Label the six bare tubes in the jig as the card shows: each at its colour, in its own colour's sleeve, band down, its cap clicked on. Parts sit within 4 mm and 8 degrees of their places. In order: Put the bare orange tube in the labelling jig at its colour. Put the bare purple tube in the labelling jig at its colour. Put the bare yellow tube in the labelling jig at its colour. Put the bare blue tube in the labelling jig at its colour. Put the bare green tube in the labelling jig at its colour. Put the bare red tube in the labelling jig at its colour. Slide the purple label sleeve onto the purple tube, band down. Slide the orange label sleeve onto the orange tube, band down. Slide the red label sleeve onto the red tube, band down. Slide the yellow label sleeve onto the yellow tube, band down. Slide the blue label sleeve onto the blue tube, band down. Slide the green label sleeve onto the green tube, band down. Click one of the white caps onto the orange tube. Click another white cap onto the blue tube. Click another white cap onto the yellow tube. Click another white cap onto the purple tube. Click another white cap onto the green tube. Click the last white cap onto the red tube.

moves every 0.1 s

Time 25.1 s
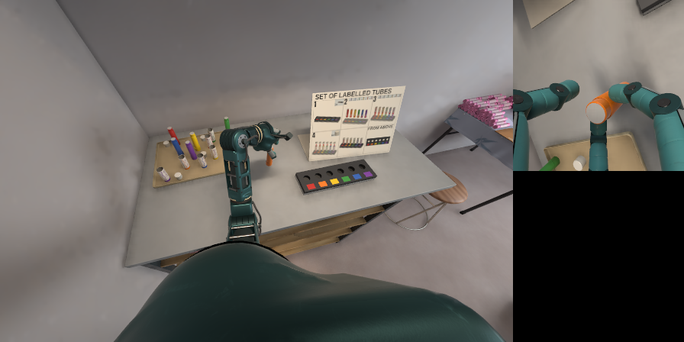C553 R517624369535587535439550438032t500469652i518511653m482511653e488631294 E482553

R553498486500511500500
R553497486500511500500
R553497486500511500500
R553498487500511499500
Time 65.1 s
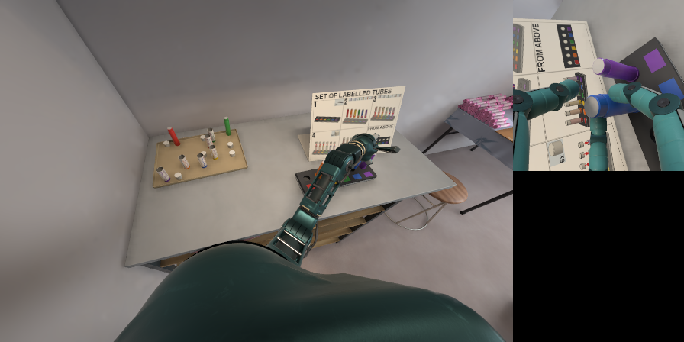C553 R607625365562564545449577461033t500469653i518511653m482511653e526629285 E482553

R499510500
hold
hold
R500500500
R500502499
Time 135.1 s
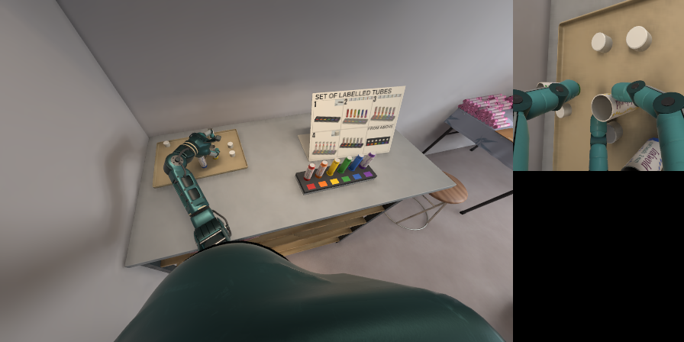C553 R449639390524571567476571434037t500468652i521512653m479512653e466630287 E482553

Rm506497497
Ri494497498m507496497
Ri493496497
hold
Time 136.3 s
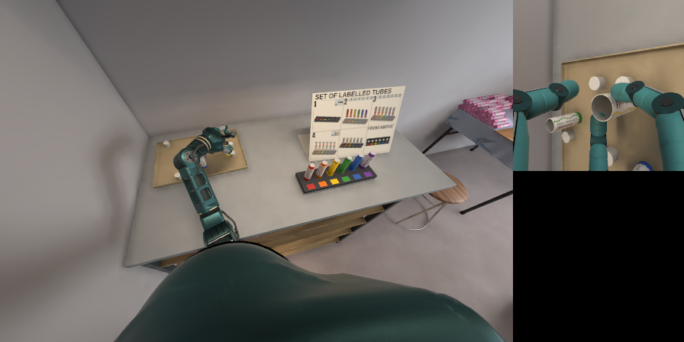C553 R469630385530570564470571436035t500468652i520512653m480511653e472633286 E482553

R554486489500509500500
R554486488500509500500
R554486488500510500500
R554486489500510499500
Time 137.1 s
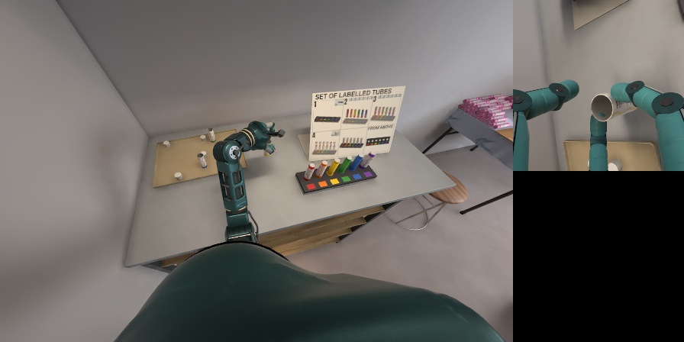C553 R514618375545571554455571446035t500468652i520512653m480511653e487635287 E482553

R554486489500509500500
R553486489500509500500
R553486488500509499500
R554486488500509499500
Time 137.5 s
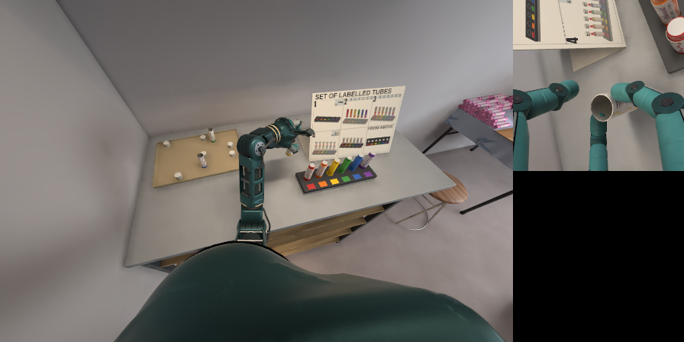C553 R537612370552571548448570452035t500468652i520512653m480511653e496634290 E482553

R554485489500509500500
R554485489500509500500
R554486489500509499500
R554487489500509499500
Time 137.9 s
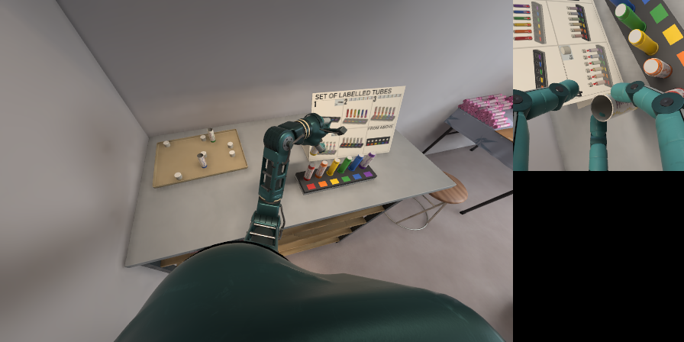C553 R559607365558571541442570459035t500468652i520512653m480511653e506630294 E482553

R552489489500509500500
R545496490500508500500
R535505492500506500500
R520511495
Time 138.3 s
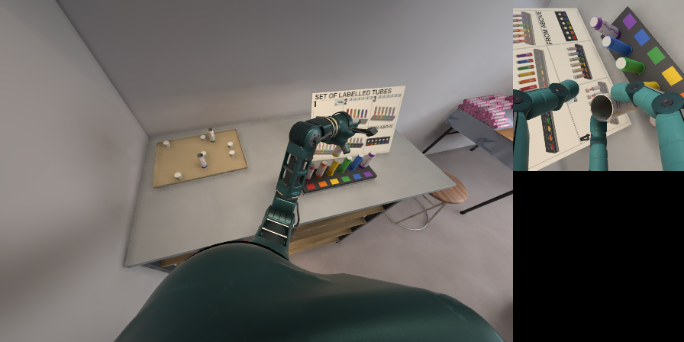C553 R578605360561571534438570465035t500468652i520512653m480511653e515627295 E482553

R508513498
R501509500
hold
hold
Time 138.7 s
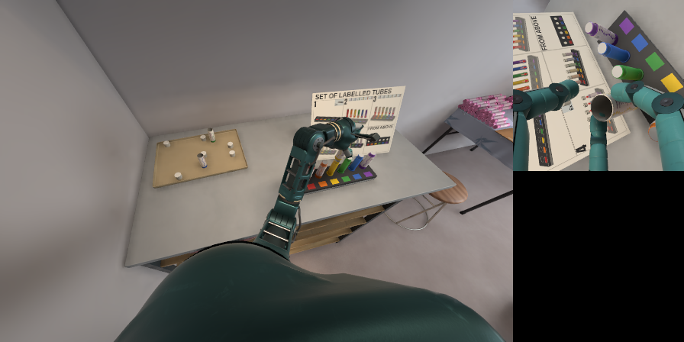C553 R581608360562571534438570465035t500468652i520512653m480511653e516628293 E482553

hold
R499502499
R499504498
R499506498
R500508499
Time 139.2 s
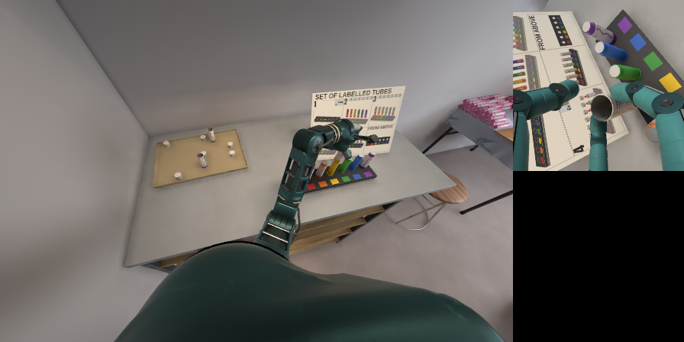C553 R580610359562571534438570465035t500468652i520512653m480511653e515629292 E482553

R500509500
R500510500
R500511500
R500514500
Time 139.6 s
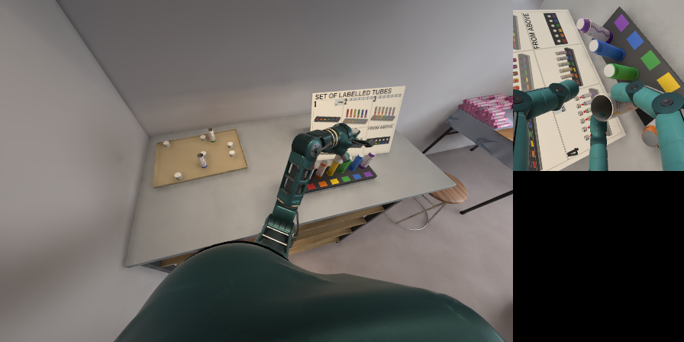C553 R580614359562571534438570465035t500468652i520512653m480511653e514631290 E482553

R500519500
R500523500
R499526500
R499527500
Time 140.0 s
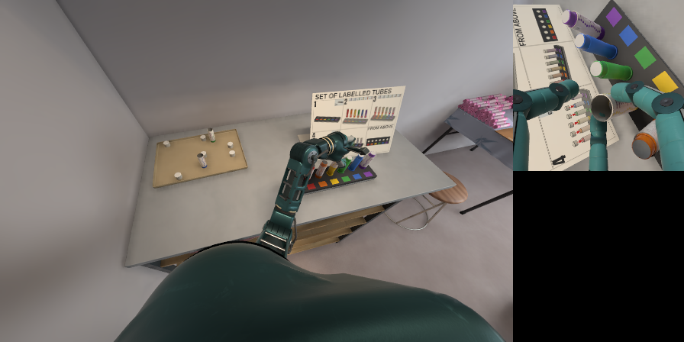C553 R580623359562571534438570465035t500468652i520512653m480511653e512634286 E482553

R500525500
R500521500
R500514500
R500508500
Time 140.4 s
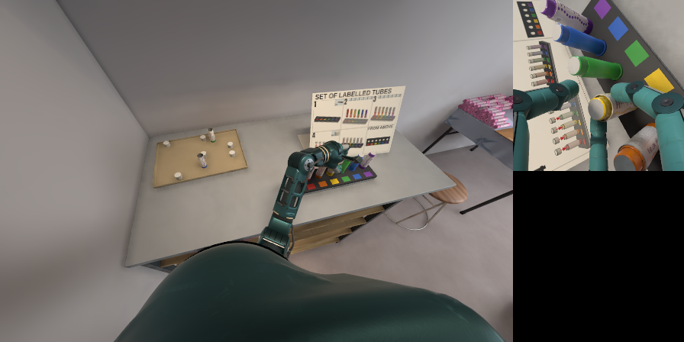C553 R580632359562571533438570465035t500468652i520512653m480511653e511637282 E482553

R500504500
hold
hold
Ri499499500m501500500
R500500500
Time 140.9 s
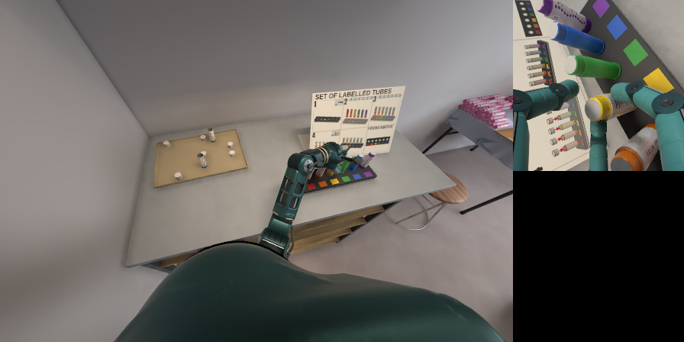C553 R580633359562571534438570465036t500468652i521512653m480512653e511637282 E482553

Rt500499500i501500500m499500500
Rt500498500
Rt500497500i502501500m499501500
R500498500t500497500i502501500m498501500
R499490500i503502500m498501500
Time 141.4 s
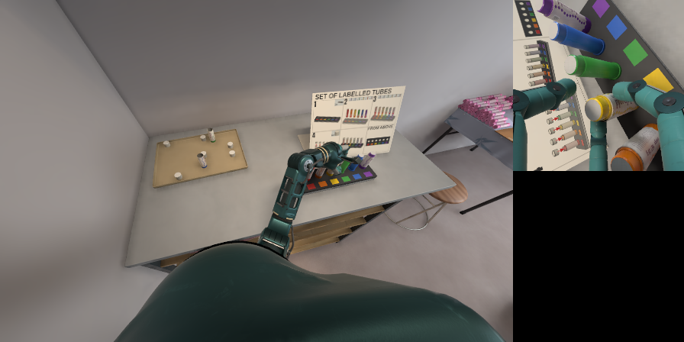C553 R580632359562571533438570465041t500465653i523513653m478513653e511637282 E482553

R497479499t500501500m497502500
R490468497t500503500i505503499m495503499
R481463493t500504500i503502499
R467468487500499500500
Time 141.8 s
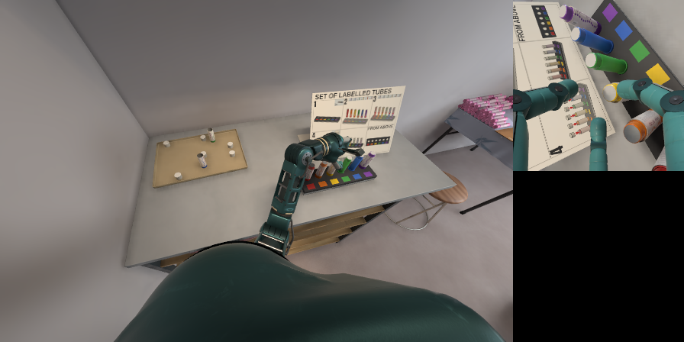C553 R575619357562571534438570465046t500468652i527515652m473515652e511635285 E482553

R456478483
R449490481500498500500
R447498480500497500500
R447503479500496500500
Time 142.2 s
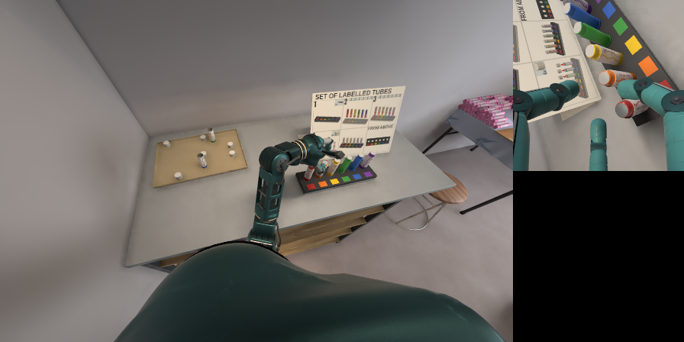C553 R554615350561570537440571464046t500469652i527516652m473516652e502638282 E482553

R448504479499496500500
R447505480499495500500
R446505481499494500500
R445505485500494501500
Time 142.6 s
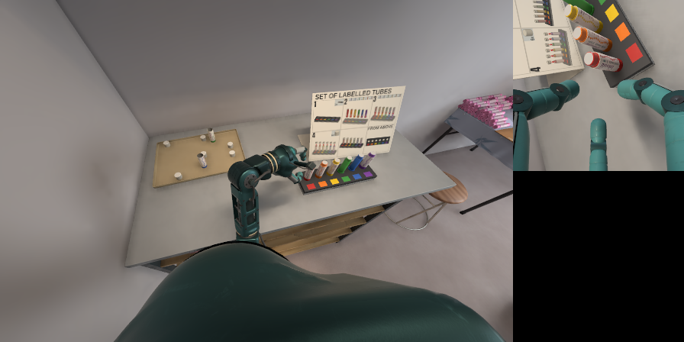C553 R531617342558570541443571459046t500469652i527516652m473516652e492642273 E482553

R445504490500493501500
R444504497499492501500
R444504503499492500500
R445504511499491500500
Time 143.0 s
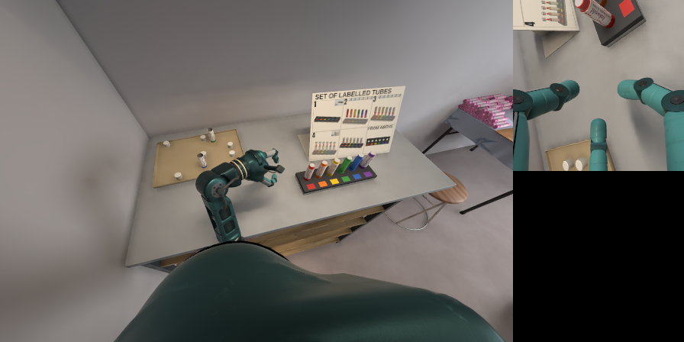C553 R508619342553571547448571453046t500469652i527516652m473516652e484643269 E482553

R446504516500491500500
R447503521500490501500
R448503524500489501500
R449503525500488501500
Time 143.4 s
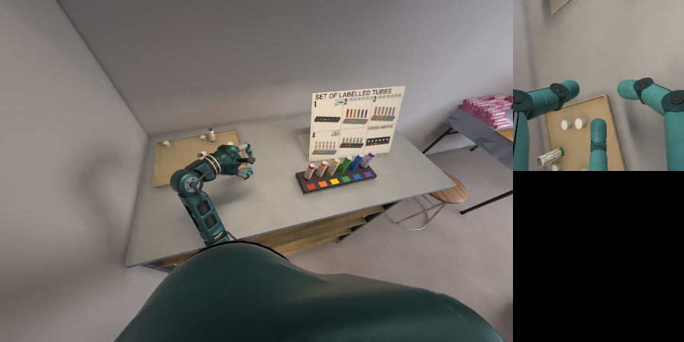C553 R486620351545571554455571445046t500469652i527516652m473516652e477641272 E482553

R450503524500488500500
R450503524500488500500
R450503525500487501500
R450503525500486501500
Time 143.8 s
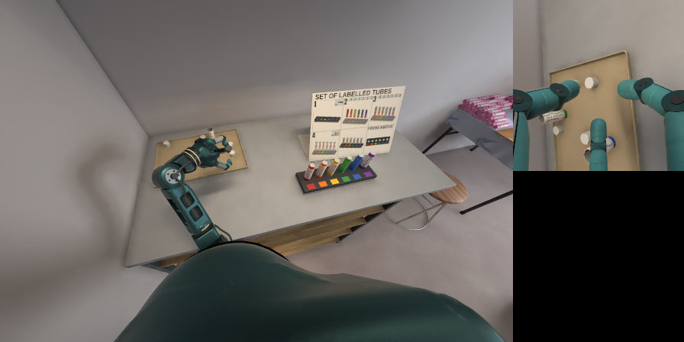C553 R465621362535571561465570438046t500469652i527516652m473516652e469637276 E482553

R450503524500486501500
R450503524500485501500
R452505524501485500500
R458511521501487500500
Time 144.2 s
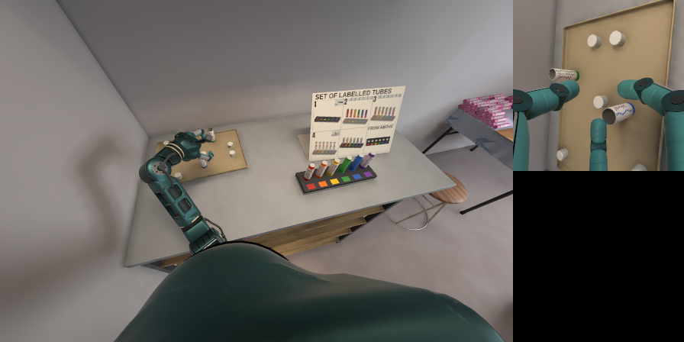C553 R445623372523571567478571433046t500469652i527516652m473516652e463633280 E482553

R466517516500489501500
R480518510500493501500
R493516504
R500510501
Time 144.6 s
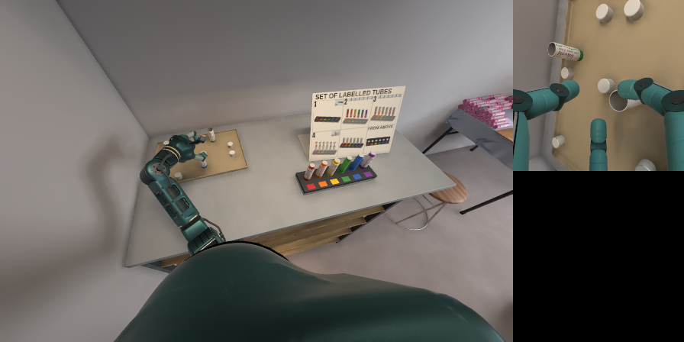C553 R437630375517571568483570431046t500469652i527516652m473516652e462633280 E482553

hold
R500500500
hold
R500501500
R500507501
R501513502
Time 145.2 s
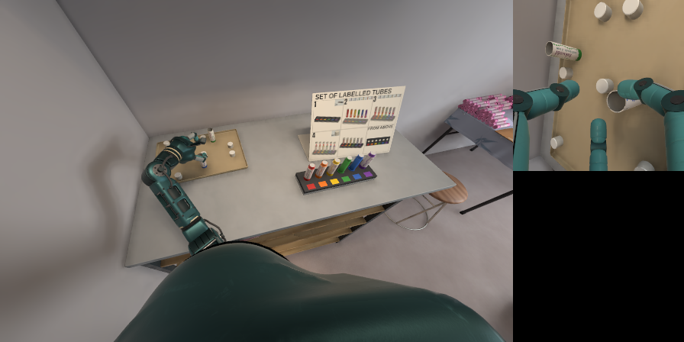C553 R437631376517571568483570431046t500469652i527516652m473516652e463633280 E482553

R501517502
R500518502
R500515501
R500509501
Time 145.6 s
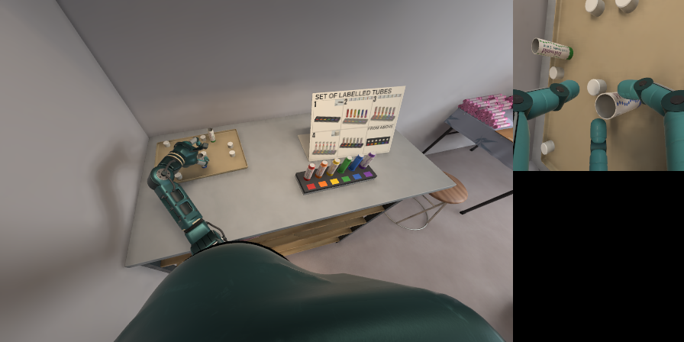C553 R437638376517571568483570431046t500469652i527516652m473516652e464635278 E482553

R500504500
hold
R500500500
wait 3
Ri497498501m503498501
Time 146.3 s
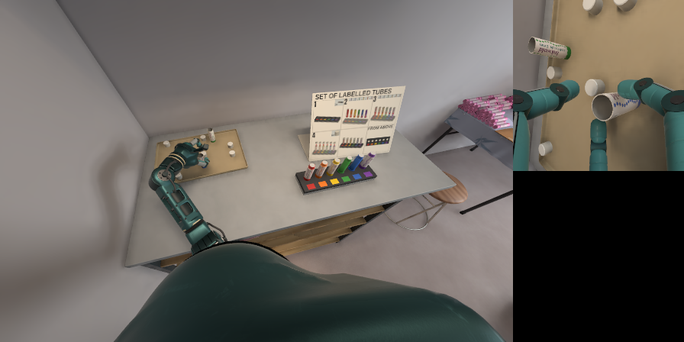C553 R438639377517571568483570431046t500469652i527516652m473516652e465635278 E482553

hold
Ri497498501
Ri496497500m504498500
Ri495497499m504498500
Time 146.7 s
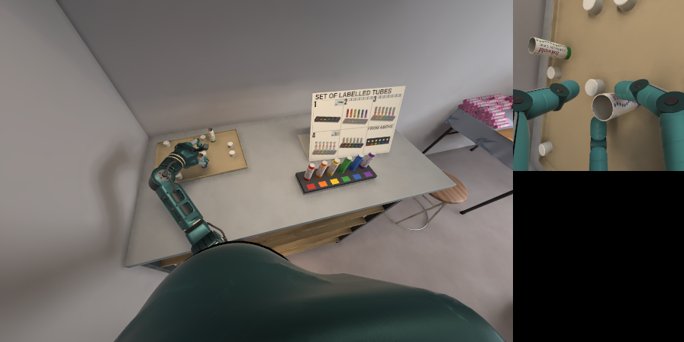C553 R438639377517571568483570431041t500469652i524514653m476514653e465635278 E482553

Ri495497499m504497500
Rm504498499
Rm504497499
Ri496498499m506497498
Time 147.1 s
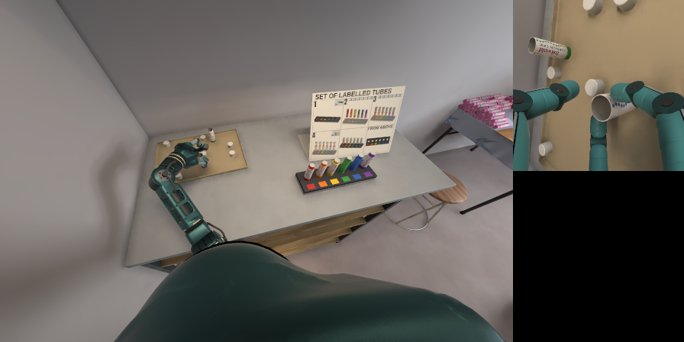C553 R438639377517571568483570431036t500469652i520512653m479512653e465635278 E482553

Ri495497499
Ri494497498m506497498
Ri493496497
R501499500
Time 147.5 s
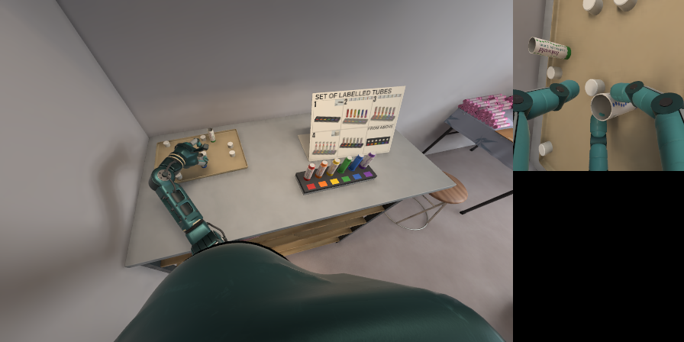C553 R438639377517571568483570431035t500469652i520511653m480512653e465635278 E482553

R504492500
R509485499501502500500
R523483499501505500500
R538486498500508500500
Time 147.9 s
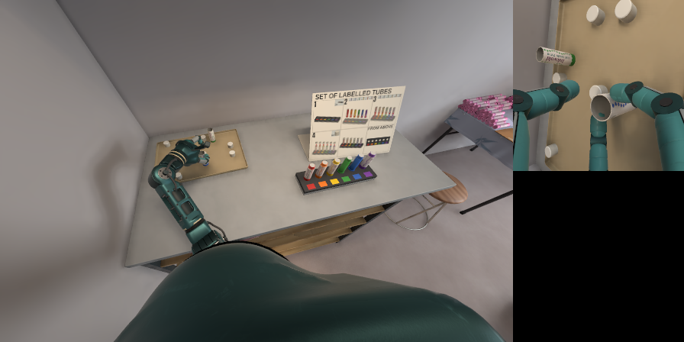C553 R442634376519570568481571432035t500469652i520511653m480512653e465635279 E482553

R549488498499511500500
R553488498500513500500
R555489497500514499500
R555489497500514499500
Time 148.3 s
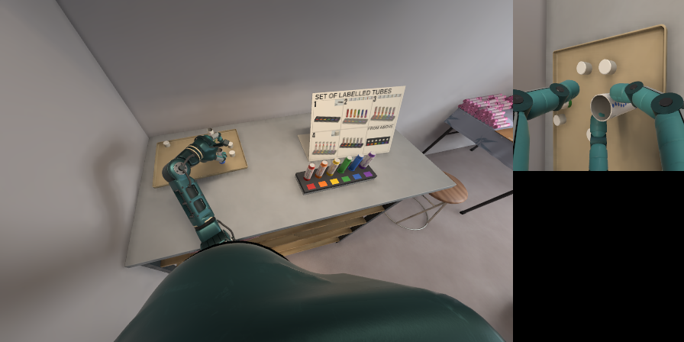C553 R463630375530571564470571436035t500469652i520511653m480512653e471636279 E482553

R555489498500514500500
R555489498500514500500
R555489497500514499500
R554488497500514499500
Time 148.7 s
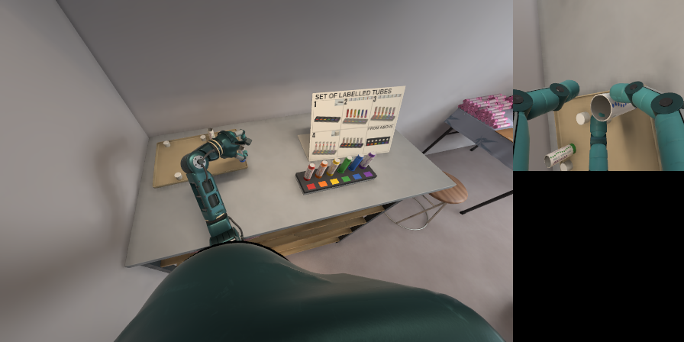C553 R487625373542571557458571443035t500469652i519511653m480512653e476636282 E482553

R554488498500514500500
R555489498500514500500
R555489498500514499500
R555489498500514499500
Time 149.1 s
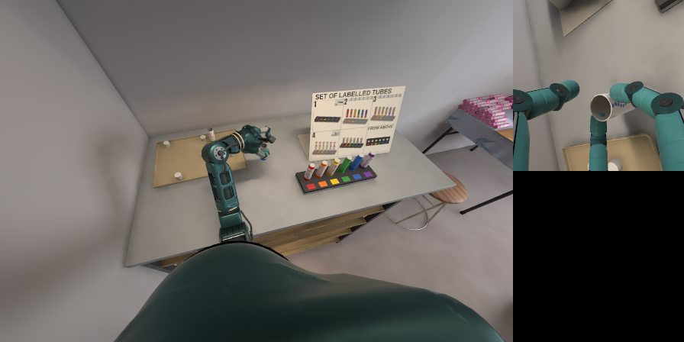C553 R510621372552571547447571453035t500469652i519511653m480512653e483635287 E482553

R555488498500514500500
R555489497500514500500
R555489497500514499500
R555489498500514499500
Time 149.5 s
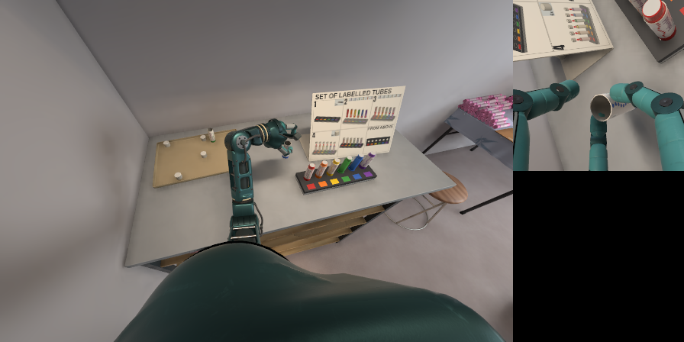C553 R533616370561571536439571464035t500469652i519511653m480512653e490631294 E482553

R555488498500514500500
R555488498500514500500
R554489498500514500500
R555489498500514499500
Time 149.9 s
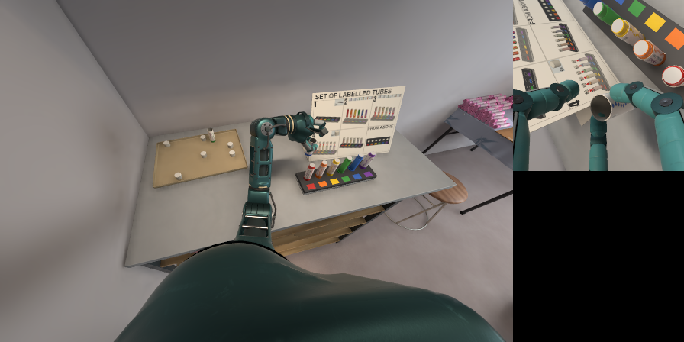C553 R556611369567571523433570477035t500469652i519511653m480512653e500625301 E482553

R555488498500513499500
R555488498500513500500
R555489498501513500500
R555489497501514499500
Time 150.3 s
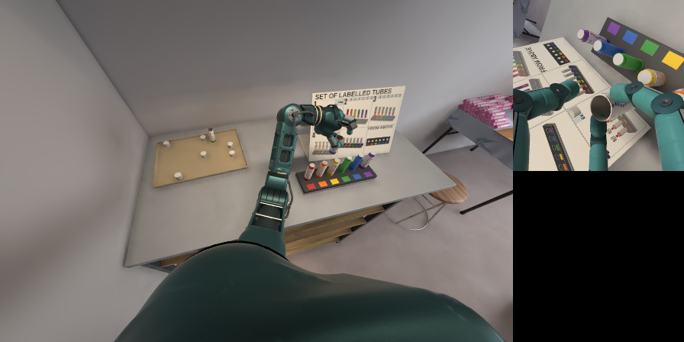C553 R579607367570571509430570490035t500469652i519511653m480512653e512615308 E482553

R555489498500514499500
R553491498500513500500
R546499498500511500500
R536507498500508500500
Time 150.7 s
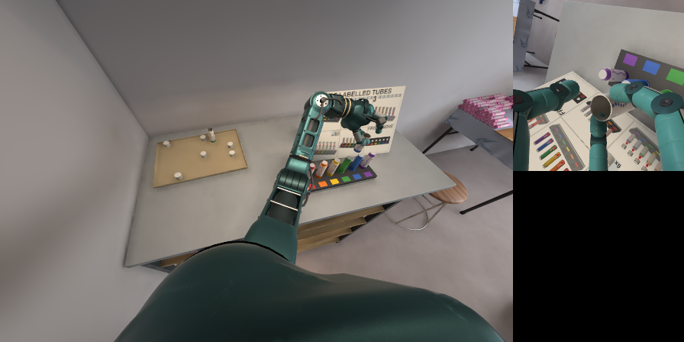C553 R601604366570571496429570503035t500469652i519511653m480512653e524602313 E482553

R521512500500504499500
R508513500
R501509500501500500500
hold
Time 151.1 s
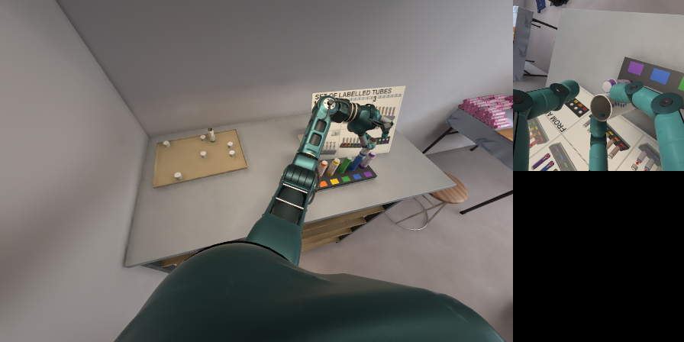C554 R607608365570571493430571506035t500469652i519511653m480512653e527599313 E482553

hold
hold
R499502500
R498504500
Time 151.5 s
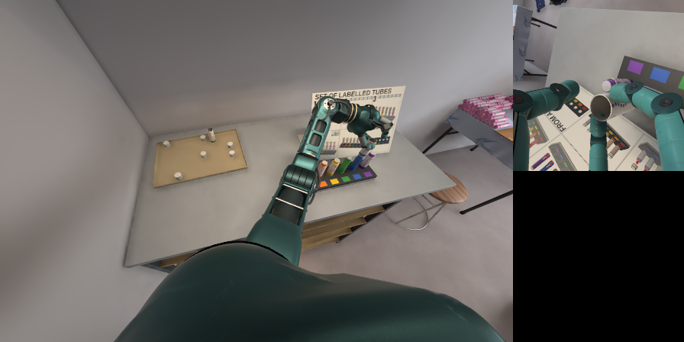C553 R607609365570571493429570507035t500469652i519511653m480512653e527599313 E482553

R498505500
R499506500
R500508500
R500510500
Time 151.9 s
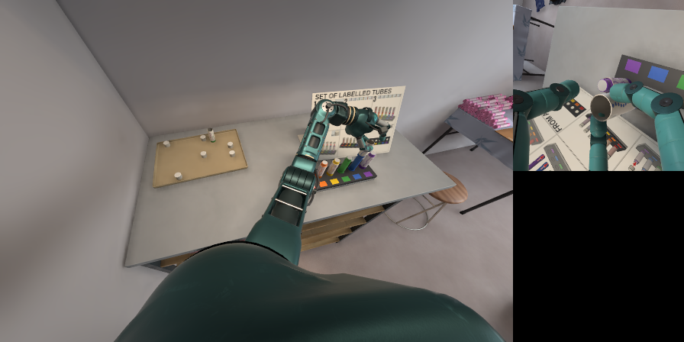C553 R606612365570571493429571507035t500469652i519511653m480512653e526600313 E482553

R500512499
R500514499
R500519499
R500523500
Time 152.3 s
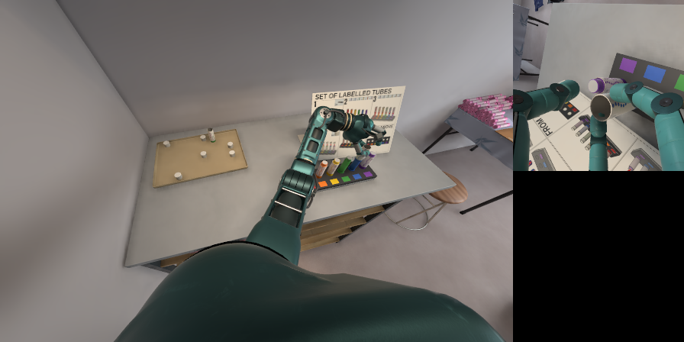C553 R606619365570571493429571506035t500469652i519511653m480512653e526603312 E482553

R500527500
R500527500
R499525499
R499520499
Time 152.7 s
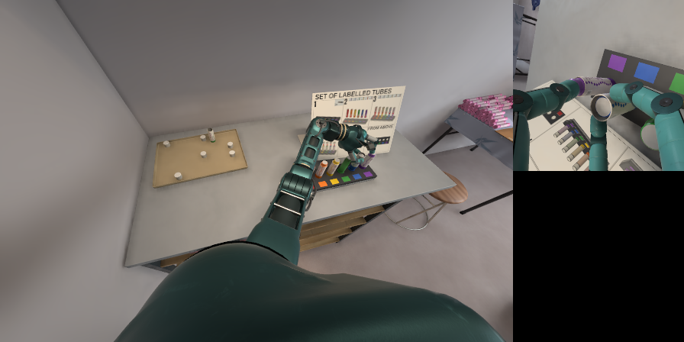C553 R606629365570571493429571507035t500469652i519511653m480512653e525605310 E482553

R499514500
R500508500
R500504500
hold
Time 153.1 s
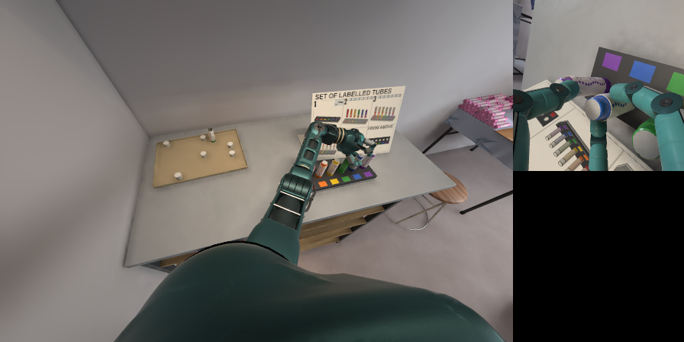C553 R606633365570571493429571506035t500469652i519511653m480512653e525606310 E482553

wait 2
Ri499500500m501500500
hold
R500499500t500499500i501500500m499500500
Rt500498500i501501500m499501500
Rt500497500i502501500m498501500
R500498500t500496500i502501500m497502500
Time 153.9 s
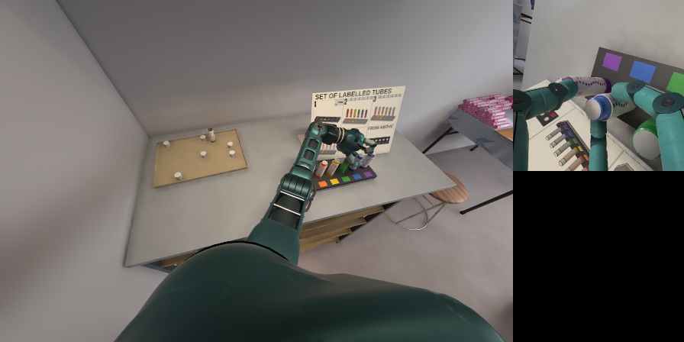C553 R606632365570571493429571506039t500467653i521512653m478513653e525606310 E482553

R500490500t500498500i502501500
R499479500t500501500i505503499m495503499
R494465500500496500500t500503500
R487456501500492500500t500504500
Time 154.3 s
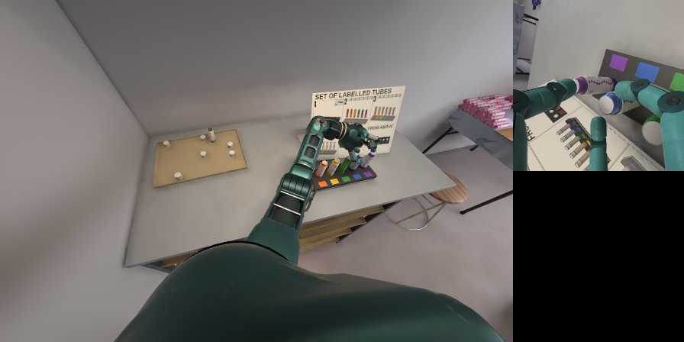C554 R605624365570571495429570505046t500466653i525515653m474515653e525606310 E482553

R474458502500487500500t500502500
R463466504500483499500
R454480505499481499500
R451491505499481500500
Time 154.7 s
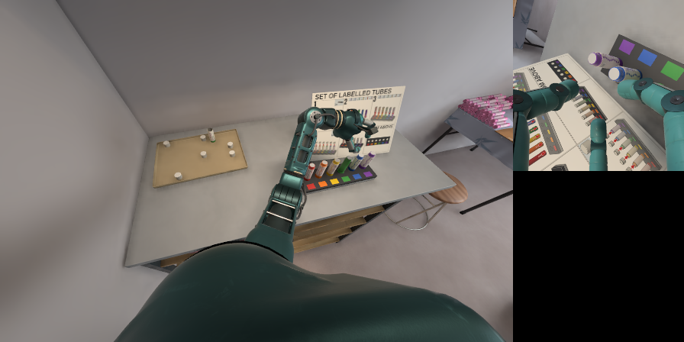C553 R594611367570571508430571492046t500468653i527516652m472516652e518615306 E482553

R449499506500480500500m501500500
R448503506500480500500
R446506506500481500500
R444506507500481500500
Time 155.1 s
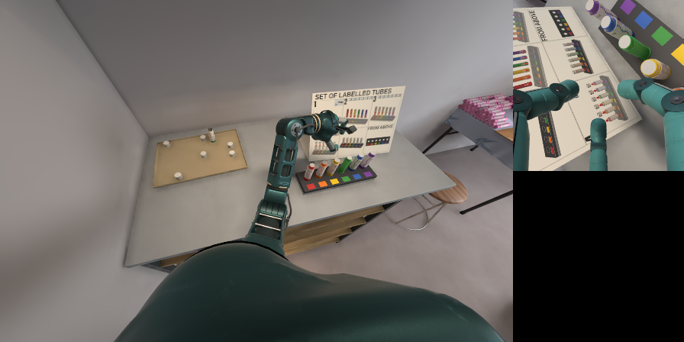C553 R570611370565570529436571470046t500468653i527516652m473516652e508625299 E482553

R443506507500481501500
R444506507500481501500
R445506508500483501500
R445506509500483500500
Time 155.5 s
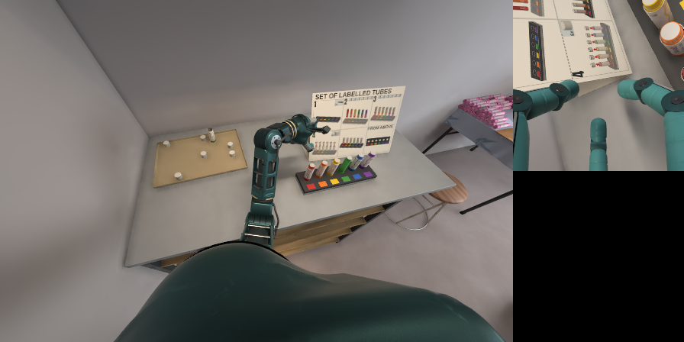C553 R546613374554571545446571454046t500468653i527516652m473516652e500631293 E482553

R444505512500484500500
R445505514500485501500
R446505516500485501500
R447506518500486500500
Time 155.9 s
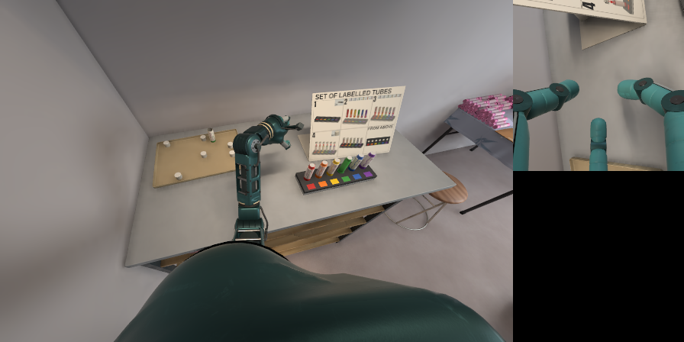C553 R523615380543571556457571444046t500468653i527516652m473516652e492633291 E482553

R447506521500487500500
R447505523500487501500
R448504523500488501500
R448504524500489500500
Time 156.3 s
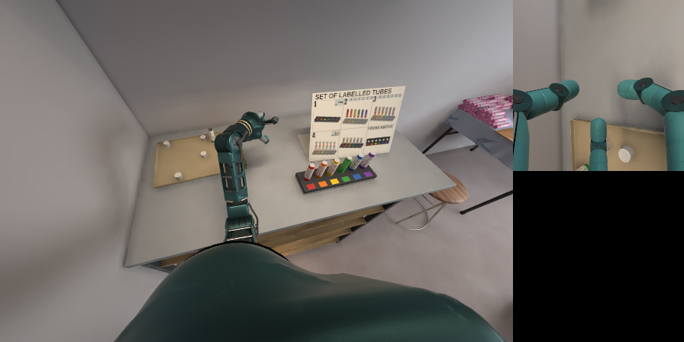C553 R501618390532571563468570437046t500468653i527516652m473516652e485632293 E482553

R449504524500490500500
R448505524500491501500
R448505524500491501500
R448505524500492500500
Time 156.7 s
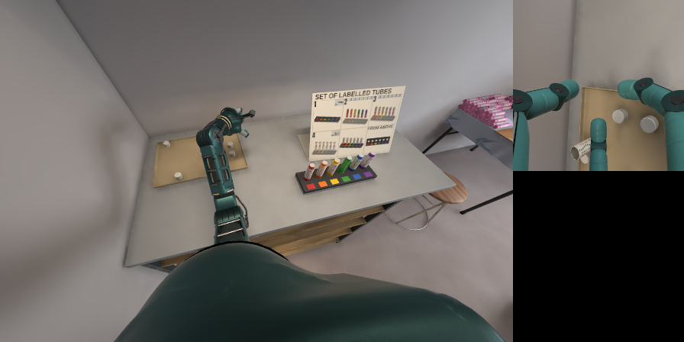C553 R479620400523571566477570433046t500468653i527516652m473516652e477627297 E482553

R449505524501493500500
R448504524501495501500
R448505524500496501500
R449506523500496500500
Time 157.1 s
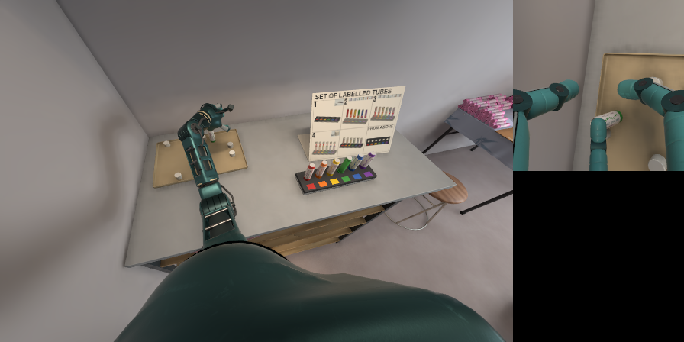C553 R457622411518571568482570431046t500468653i527516652m473516652e468618303 E482553

R455512520
R464518516
R480519510
R492516504
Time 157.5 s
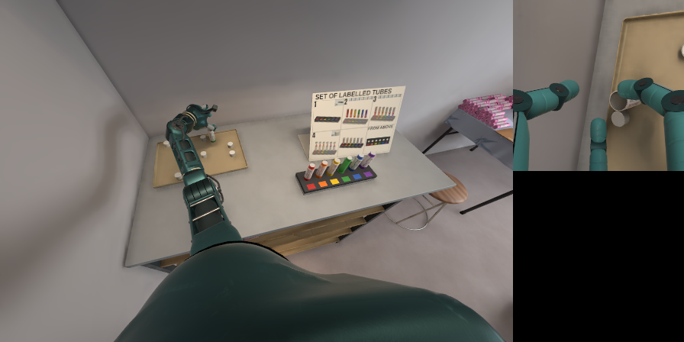C553 R442628418517571568484570431046t500468653i527516652m473516652e460607308 E482553

R499510501500499501500
hold
hold
hold
